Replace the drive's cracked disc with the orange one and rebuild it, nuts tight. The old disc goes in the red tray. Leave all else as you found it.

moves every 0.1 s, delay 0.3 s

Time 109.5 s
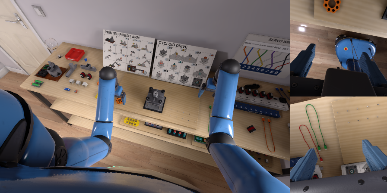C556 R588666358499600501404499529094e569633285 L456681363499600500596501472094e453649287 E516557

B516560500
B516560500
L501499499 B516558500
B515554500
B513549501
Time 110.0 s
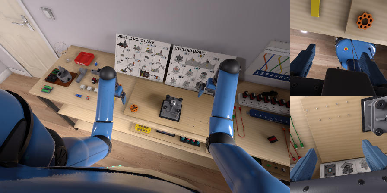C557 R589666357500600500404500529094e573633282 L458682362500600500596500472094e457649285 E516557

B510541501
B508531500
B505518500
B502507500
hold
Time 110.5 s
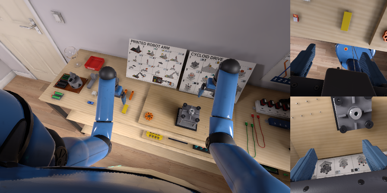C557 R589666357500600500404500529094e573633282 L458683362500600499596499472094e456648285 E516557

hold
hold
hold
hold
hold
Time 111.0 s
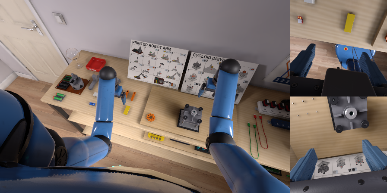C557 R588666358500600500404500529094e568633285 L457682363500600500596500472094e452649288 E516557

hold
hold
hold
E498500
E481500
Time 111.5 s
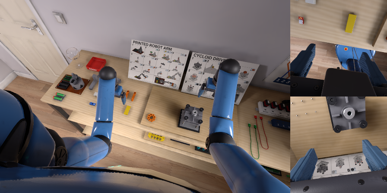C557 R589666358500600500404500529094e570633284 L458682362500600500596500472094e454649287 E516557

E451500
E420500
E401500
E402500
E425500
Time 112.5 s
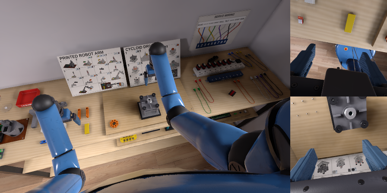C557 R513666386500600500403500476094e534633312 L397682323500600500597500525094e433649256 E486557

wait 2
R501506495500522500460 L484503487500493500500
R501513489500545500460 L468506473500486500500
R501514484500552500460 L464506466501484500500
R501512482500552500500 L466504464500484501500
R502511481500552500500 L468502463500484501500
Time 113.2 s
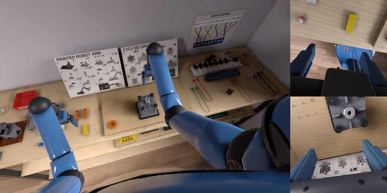C557 R511668385500600500401500488094e533634312 L394683319500600500595500530094e432649254 E485557

R503511481500552500500 L470501462500483500500
R504511482500552500460 L473501461500483500500
R503511482500553501470 L475502459499483500500
R502512481500552501500 L477502457499483501500
R502513481499552500500 L479501456499483501500
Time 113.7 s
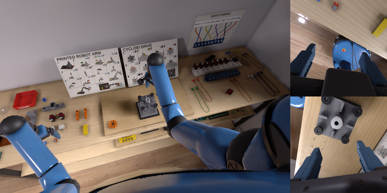C557 R513675376500600500436500577066e536640303 L375685300500600501581499558094e430650247 E485557

R502513482499553500500 L482501454500483500500
R502514484500553500500 L485501454500483500500
R502516487500552500500 L488501453499482500500
R502517491500548500500 L490501452499482500500
R501510496500530500500 L493501452499482500500
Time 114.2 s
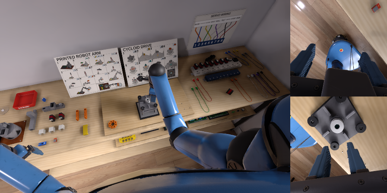C557 R514682365500600500531500595036e538645293 L363686276500600501558499581094e430651240 E485557

R500503499500511500500 L496502452499482501500
L499502452499482501500
L502502452500481500500
L505503452500481500500
L508503452499481500500
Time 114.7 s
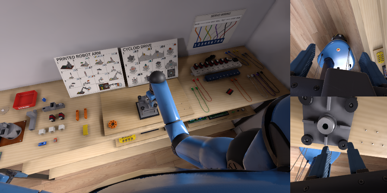C557 R514688361500600500583500555036e540647288 L358687250500600500527500596094e433652234 E485557

L511503453499481500500
L513502457499482500500
L509501473499489500500
hold
hold
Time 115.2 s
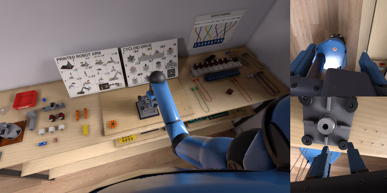C557 R514688361500600500583500555036e540647288 L361688223500600501491499600094e438652231 E485557

hold
hold
hold
hold
L500500499
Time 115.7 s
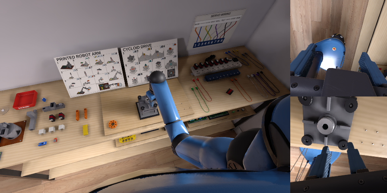C557 R514688361500600500583500555036e540647288 L363689216500600500481500598094e439652231 E485557

hold
hold
hold
R505511501
R510520502500500499500 L500499500
R508520501
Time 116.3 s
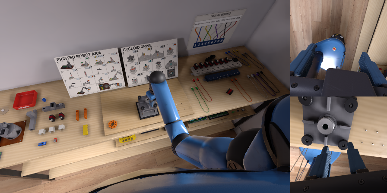C557 R514688361500600500583500555036e540647288 L363689216500600500482500598094e439652231 E485557

R503514500500500500464
R500508499
hold
hold
hold
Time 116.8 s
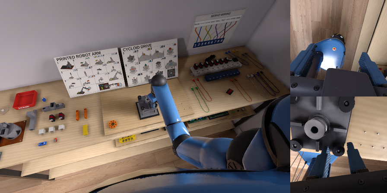C557 R517696362500600500583500555036e541648286 L363688216500600500482500598094e439652231 E485557

hold
R500499500500496500500
R500499500500475500500
R500499500500453500500
R500499500500443500500
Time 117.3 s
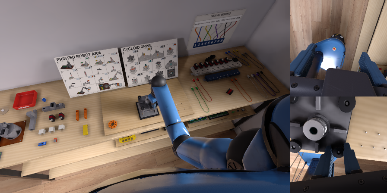C557 R517696362500600500583500555023e541648286 L363689216500600500482500598094e439652231 E485557

R500499500499441500500
R500499500499441500500
R500499500499441500500
R500499500499441500500
R500499500499442500500
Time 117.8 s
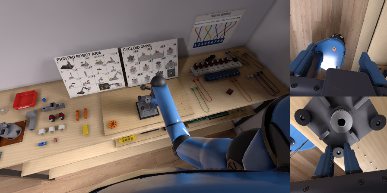C557 R517696362500600500516500599023e541648286 L363689216500600500482500598094e439652231 E485557

R500499500499442500500
R500499500500441500500
R500499500500441500500
R500499500500441500500
R500499500500441500500
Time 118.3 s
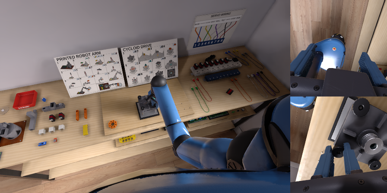C557 R517696362500600500418500558023e541648286 L363689216500600500482500598094e439652231 E485557

R500499500500441500500
R500499500500442500500
R500499500500441499500
R500499500500441499500
R500499500500442500500
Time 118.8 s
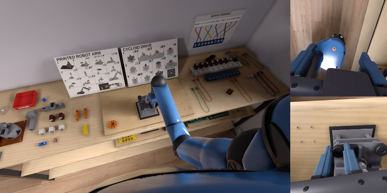C557 R517696362500600500413500451023e541648286 L363689216500600500482500598094e439652231 E485557

R500499500500442500500
R500499500500441500500
R500499500500441500500
R500499500500441500500
R500499500500441500500
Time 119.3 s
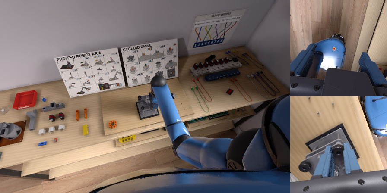C557 R517696362500600500506500400023e541648286 L363689216500600500482500598094e439652231 E485557

R500499500500441500500
R500499500500441500500
R500499500500445500510
R500499500500466500507
hold
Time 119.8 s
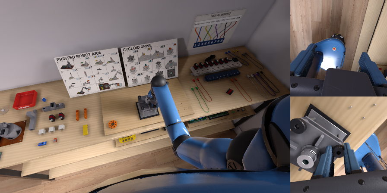C557 R517696362500600500593500462023e541648286 L363689216500600500482500598094e439652231 E485557

hold
R500500500500500500500
hold
hold
hold
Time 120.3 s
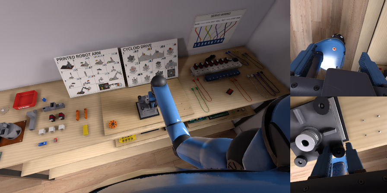C557 R517696362500600500599500514030e541648286 L363689216500600500482500598094e439652231 E485557

R500500499500525500500
R500500499500550500500
R500500500500558500500
R500499500500558500500
R500499500500559500500
R500500500500559500500
R500500500500558500500
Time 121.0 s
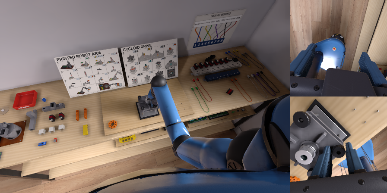C557 R517696362500600500590500456030e541648286 L363689216500600500482500598094e439652231 E485557

R500500500500558500500
R500500500500559500500
R500500500500559500500
R500499500500559500500
R501499500500558500500
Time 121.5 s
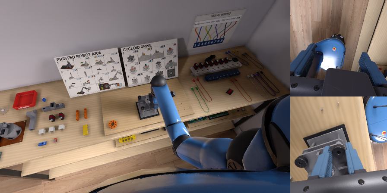C557 R517696362500600500500500400030e541648286 L363689216500600500482500598094e439652231 E485557

R501500500500558500500
R500500500500559500500
R500500500500559500500
R500500499500559500500
R500500499500559500500
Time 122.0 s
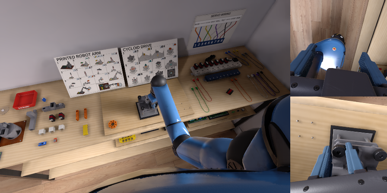C557 R517696362500600500410500457030e541648286 L363689216500600500482500598094e439652231 E485557

R500499500500559500500
R500499500501559500500
R500500500501558500500
R500500500500558500500
R500500500500554500470
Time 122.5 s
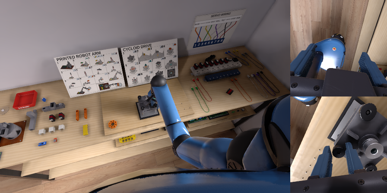C557 R517696362500600500423501563030e541648287 L363689216500600500482500598094e439652231 E485557

R500500500500534500500
R500500500500512500500
hold
hold
hold
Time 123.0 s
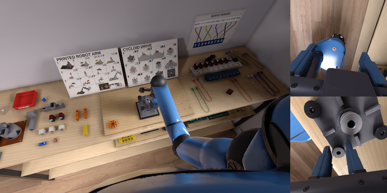C557 R517696362500600500507500600030e541648286 L363689216500600500482500598094e439652231 E485557

R500500500500496500500
R500499500500475500500
R500499500500453500500
R500499500500443500500
R500499500500441500500
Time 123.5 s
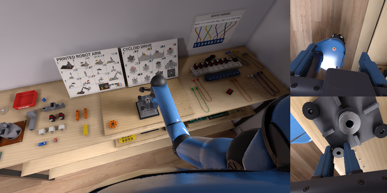C557 R517696362500600500507500600024e541648287 L363689216500600500482500598094e439652231 E485557

R500499500500441500500
R500499500500441500500
R500499500500441500500
R500499500499442500500
R500499500499442500500
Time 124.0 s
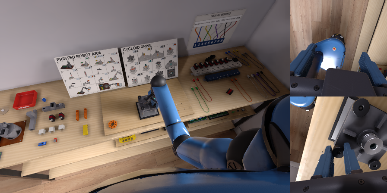C557 R517696362501600500418500557024e541648286 L363689216500600500482500598094e439652231 E485557

R500499500500441500500
R500499500500441500500
R500499500500441500500
R500499500500442500500
R500499500500441500500
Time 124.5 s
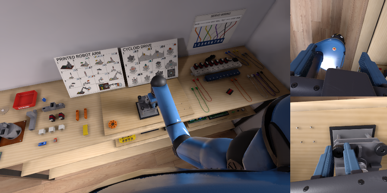C557 R517696362500600500413500451024e541648286 L363689216500600500482500598094e439652231 E485557

R500499500500441500500
R500499500499441500500
R500499500499441500500
R500500500500441500500
R500500500500442500500
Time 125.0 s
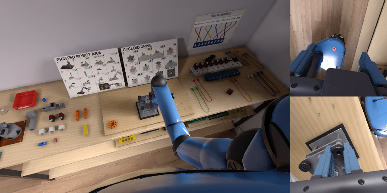C557 R517696362500600500506500400024e541648286 L363689216500600500482500598094e439652231 E485557

R500499500500442500500
R500499500500441500500
R500499500500445499510
R500499500500466499506
R500500500500489500500
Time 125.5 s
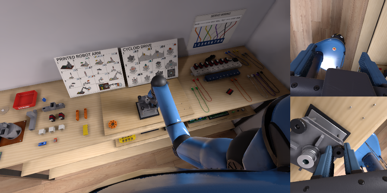C557 R517696362500600500593500462024e541648286 L363689216500600500482500598094e439652231 E485557

hold
R500500499
hold
hold
hold
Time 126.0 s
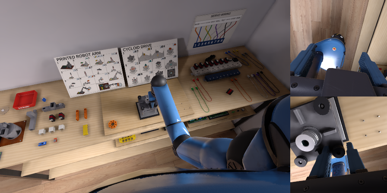C557 R517696362500600500599500514034e541648286 L363689216500600500482500598094e439652231 E485557

hold
R500500500500524500500
R500500500500549500500
R500499500500558500500
R500499500500559500500
R500500500500559500500
R500500500500559500500
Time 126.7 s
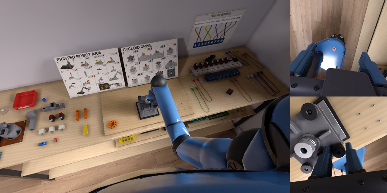C557 R517696362500600500597500477030e541648286 L363689216500600500482500598094e439652231 E485557

R500500500500559500500
R500500500500558500500
R500500500500558500500
R501499500500559500500
R501499500500559500500
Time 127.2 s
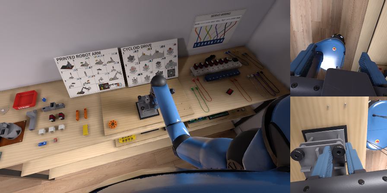C557 R517696362500600500521500402030e541648286 L363689216500600500482500598094e439652231 E485557

R500500500500558500500
R500500500500558500500
R500500500500559500500
R500500500500559500500
R500500500500558500500
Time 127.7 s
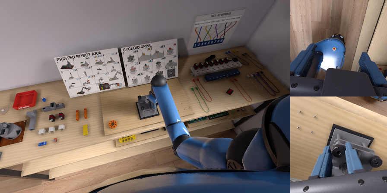C557 R517696362500600500421500438030e541648286 L363689216500600500482500598094e439652231 E485557

R500500499500558500500
R500499499500559500500
R500499500500559500500
R500500500501559500500
R500500500501559500500
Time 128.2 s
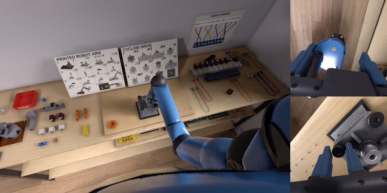C557 R517696362500600500410500544030e541648286 L363689216500600500482500598094e439652231 E485557

R500500500500554500470
R500500500500533500500
R500500500500512500500
hold
hold
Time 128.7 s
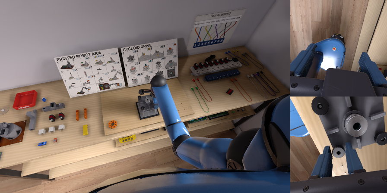C557 R517696362500600500498500600030e541648286 L363689216500600500482500598094e439652231 E485557

hold
R500499500500496500500
R500499500500475500500
R500499500500452500500
R500499500500443500500
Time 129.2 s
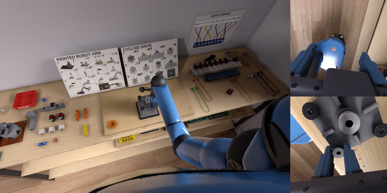C557 R517696362500600500509500600024e541648286 L363689216500600500482500598094e439652231 E485557

R500499500500442500500
R500499500500441500500
R500499500500441500500
R500499500499441500500
R500499500499441500500
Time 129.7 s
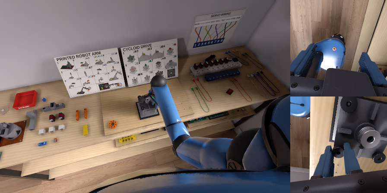C557 R517696362500600500433500574024e541648286 L363689216500600500482500598094e439652231 E485557

R500499500500441500500
R500499500500442500500
R500499500500442500500
R500499500500441500500
R500499500500441500500
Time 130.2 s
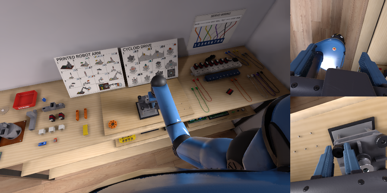C557 R517696362500600500404500472024e541648286 L363689216500600500482500598094e439652231 E485557

R500499500500441500500
R500499500500441500500
R500499500500441500500
R500499500500442500500
R500499500500442500500
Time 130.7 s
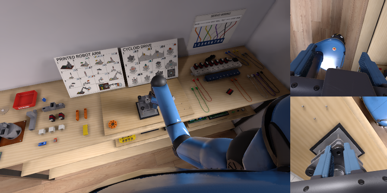C557 R517696362500600500484500401024e541648286 L363689216500600500482500598094e439652231 E485557

R500499500500441500500
R500499500500441500500
R500499500500441500500
R500499500500446500510
R500499500500467500506
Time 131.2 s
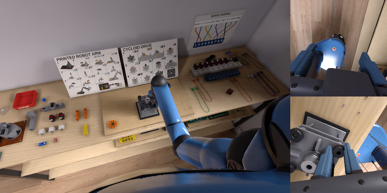C557 R517696362500600500582500443024e541648286 L363689216500600500482500598094e439652231 E485557

R500499500500488500500
hold
R500500499
hold
hold
